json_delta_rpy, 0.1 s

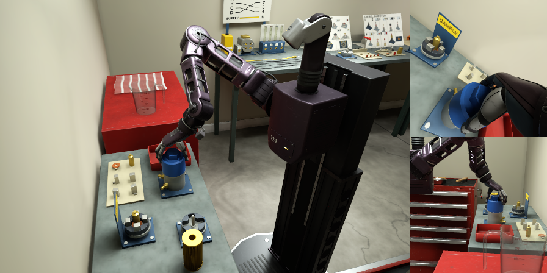R 435 -162 124, -1 0 -100, 93 -37 -1, 74, tips 12 -4 105, 18 83 105, 3 83 105, -11 79 102, -24 76 91. Base. Camera 689 590 703, -38 -76 -53, -89 45 0

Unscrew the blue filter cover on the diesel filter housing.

{"arm": {"rotation": {"roll": -0.1, "pitch": 0.1, "yaw": 11.0}, "grip": 0.74}}
